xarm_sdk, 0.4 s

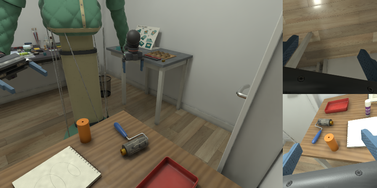R 656 -192 246, 63 68 -38, 69 -71 -13, 110. L 319 308 112, 0 0 -100, 0 100 0, 110. Base. Camera 1251 -34 472, -80 35 -48, 38 92 3
right.set_servo_cartesian([656.4, -192.3, 246.2, -161.1, -66.6, 26.9])
right.set_gripper_position(850)
left.set_servo_cartesian([319.5, 308.2, 112.4, 180.0, -0.2, -180.0])
left.set_gripper_position(850)
base.move(0.0, 0.0, 0.0)

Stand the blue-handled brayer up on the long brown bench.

right.set_servo_cartesian([656.6, -193.4, 245.7, -161.2, -66.6, 27.0])
left.set_servo_cartesian([319.7, 307.3, 112.7, 180.0, -0.1, -180.0])
base.move(1.5, -40.5, 3.6)
